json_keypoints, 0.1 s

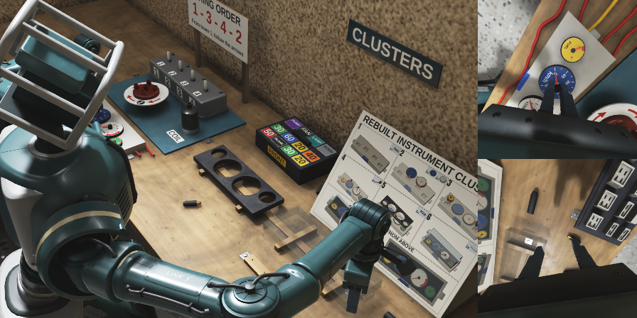R 531 -325 117, 1 1 -100, -64 -77 -1, 55. L 157 632 65, 0 0 -100, 77 64 0, 12. Base. Camera 53 -972 1049, 27 75 -61, 94 -33 0
{"right": {"points": [529.9, -325.9, 237.2, 554.7, -296.1, 117.6, 506.9, -353.9, 116.8]}, "left": {"points": [157.7, 632.3, 185.1, 169.9, 642.5, 65.0, 145.0, 621.9, 65.1]}, "base": [0.0, 0.0, 0.000]}

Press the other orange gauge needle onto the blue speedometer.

{"right": {"points": [530.0, -325.8, 237.1, 554.8, -296.1, 117.5, 506.9, -353.8, 116.7]}, "left": {"points": [156.4, 631.5, 179.0, 163.8, 638.0, 59.0, 148.5, 625.2, 59.1]}, "base": [0.0, 0.1, 0.000]}
